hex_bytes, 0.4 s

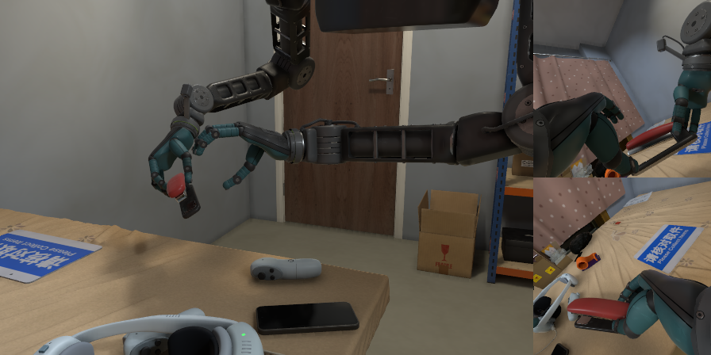R -186 239 924, 42 58 -70, -89 40 -20, 24, tips 15 27 124, 22 68 125, 4 64 125, -13 64 121. L -102 188 847, -80 59 -15, 56 81 19, 75, tips 15 -2 124, 21 -91 125, 4 -92 125, -12 -92 121. Base. Camera 404, -1 24 97, 100 2 0

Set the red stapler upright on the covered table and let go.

77C8F480B9487AD5ACE8D8128068018008008008008008008008008008077F468380080080038D800800800800800800800800800800800800800800800
